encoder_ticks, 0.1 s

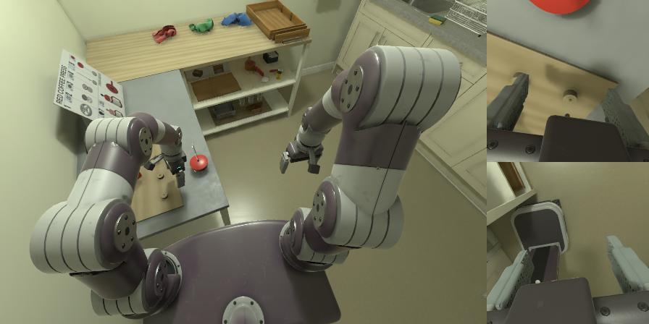R joints 19 0 26 125 0 30 -19, 310 -274 205, 0 0 -100, 0 -100 0, 94. L joints -9 20 59 66 -16 43 -47, 437 172 87, -9 20 -98, -93 -38 1, 94. Torso joints 787. Base. Camera 9 -16 798, 51 -11 -85, -22 -98 0
2263,2046,2338,3471,2049,2385,1832,94,1947,2271,2720,2800,1868,2540,1518,94,787,0,0,2048

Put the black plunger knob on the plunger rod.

2263,2046,2338,3472,2049,2385,1833,94,2004,2334,2682,2742,1940,2582,1667,54,787,0,0,2048
